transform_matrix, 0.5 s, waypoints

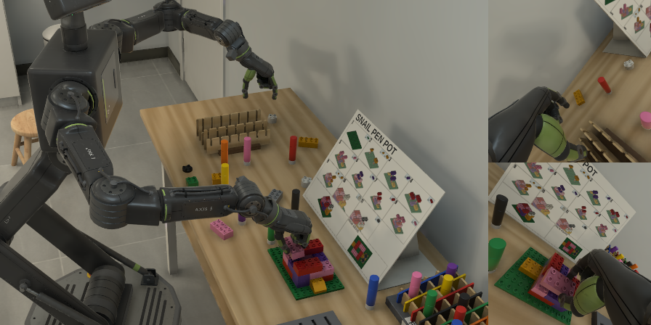R 600 -346 96, 13 4 -99, 92 36 13, 15, tips 15 26 124, 15 68 125, 7 45 62, -10 43 56, -22 42 51. L 500 279 183, -1 0 -100, -100 1 1, 50, tips 15 -3 125, 15 -92 125, 7 -44 74, -10 -41 66, -21 -39 60. Base. Camera 511 -1603 1143, -3 84 -54, 100 4 2
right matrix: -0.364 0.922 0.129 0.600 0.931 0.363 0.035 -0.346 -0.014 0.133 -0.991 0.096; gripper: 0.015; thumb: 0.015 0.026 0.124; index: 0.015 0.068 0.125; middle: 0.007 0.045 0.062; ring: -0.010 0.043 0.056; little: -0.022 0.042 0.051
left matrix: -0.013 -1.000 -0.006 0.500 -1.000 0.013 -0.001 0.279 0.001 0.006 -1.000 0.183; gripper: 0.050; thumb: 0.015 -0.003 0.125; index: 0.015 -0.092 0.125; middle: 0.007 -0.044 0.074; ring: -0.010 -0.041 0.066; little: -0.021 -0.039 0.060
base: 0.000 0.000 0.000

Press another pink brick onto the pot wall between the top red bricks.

right matrix: -0.367 0.921 0.127 0.598 0.930 0.366 0.037 -0.344 -0.013 0.132 -0.991 0.078; gripper: 0.001; thumb: 0.016 0.038 0.121; index: 0.017 0.056 0.122; ring: -0.010 0.044 0.055; little: -0.021 0.041 0.051
left matrix: -0.012 -1.000 -0.001 0.500 -1.000 0.012 0.003 0.280 -0.003 0.001 -1.000 0.183; index: 0.015 -0.093 0.125; middle: 0.007 -0.044 0.075; little: -0.022 -0.039 0.059
